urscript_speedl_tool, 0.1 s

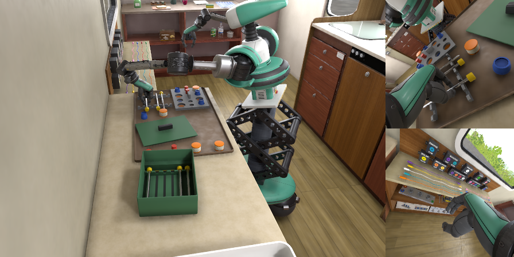R -24 600 1945, 0 100 -1, -97 0 25, 30, tips 15 25 124, 24 69 125, 7 69 125, -10 40 66, -21 39 60. L -250 755 1438, -3 100 0, -99 -3 -16, 0, tips 15 -37 124, 16 -56 126, 6 -44 70, -10 -40 62, -21 -40 56. Base. Camera 779, 0 54 84, 100 0 0

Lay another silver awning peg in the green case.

speedl(in_tool([0.000, 0.000, 0.000, 0.00, 0.00, 0.00]), a=5) # right
rq_move(176) # right
set_thumb([0.000, 0.000, 0.000]) # right
set_index([0.000, 0.000, 0.000]) # right
set_middle([0.000, 0.000, 0.000]) # right
set_ring([0.000, 0.000, 0.000]) # right
set_little([0.000, 0.000, 0.000]) # right
speedl(in_tool([0.010, 0.003, -0.094, -0.04, 0.00, -0.05]), a=5) # left
rq_move(255) # left
set_thumb([0.000, 0.000, 0.000]) # left
set_index([0.000, 0.000, 0.000]) # left
set_middle([0.000, 0.000, -0.013]) # left
set_ring([0.001, 0.001, -0.012]) # left
set_little([0.000, 0.000, 0.000]) # left
set_base([0.000, 0.000, 0.00])
